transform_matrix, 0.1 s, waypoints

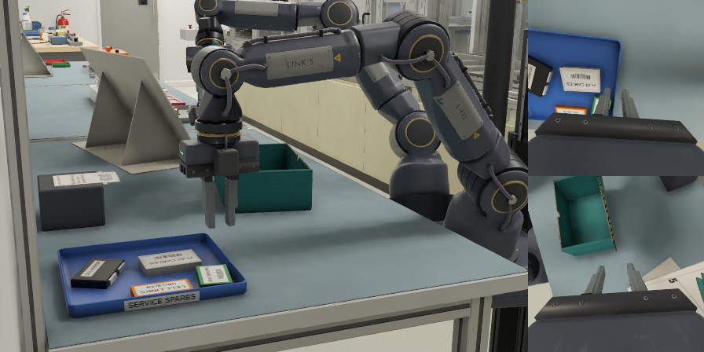R 541 -260 175, 3 53 -85, 99 -11 -4, 40. L 579 340 72, 0 0 -100, -98 -21 0, 20. Base. Camera 670 1343 397, -15 -96 -25, -99 15 0
right matrix: 0.115 0.993 0.028 0.541 0.843 -0.112 0.527 -0.260 0.526 -0.037 -0.850 0.175; gripper: 0.040
left matrix: 0.206 -0.979 -0.004 0.579 -0.979 -0.206 -0.004 0.340 0.003 0.004 -1.000 0.072; gripper: 0.020
base: 0.000 0.000 0.000

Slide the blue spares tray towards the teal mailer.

right matrix: -0.001 1.000 -0.002 0.549 0.831 0.002 0.556 -0.262 0.556 -0.001 -0.831 0.172
left matrix: 0.203 -0.979 0.001 0.578 -0.979 -0.203 -0.002 0.340 0.002 0.000 -1.000 0.061
base: 0.001 0.000 -0.001
